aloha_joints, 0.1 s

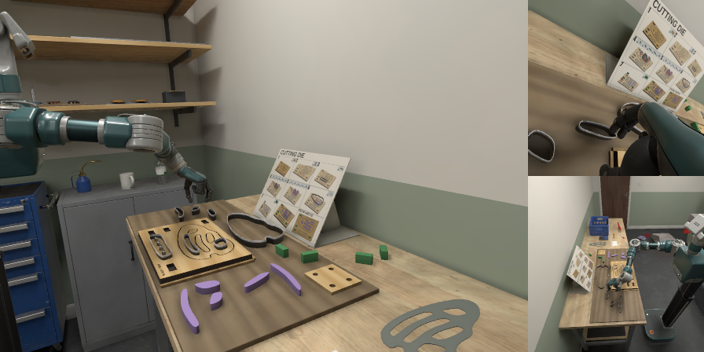R joints 83 19 -103 91 46 -84 105, 597 -3 97, 0 -1 -100, 91 -42 0, 45, tips 15 17 124, 24 76 126, 7 77 126, -10 40 66, -21 39 60. Torso joints 818. Base. Camera 252 -1223 416, 46 87 -19, 88 -47 -5
[1.456, 0.339, -1.792, 1.591, 0.806, -1.460, 1.833, 0.47, 0.015, 0.017, 0.124, 0.024, 0.076, 0.126, 0.007, 0.077, 0.126, -0.010, 0.040, 0.066, -0.021, 0.039, 0.060, 0.818, 0.000, 0.000, 0.000]

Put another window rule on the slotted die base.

[1.432, 0.145, -1.779, 1.405, 0.829, -1.499, 1.874, 0.47, 0.015, 0.016, 0.124, 0.024, 0.076, 0.126, 0.006, 0.077, 0.125, -0.010, 0.040, 0.065, -0.021, 0.039, 0.059, 0.817, 0.000, 0.000, 0.000]
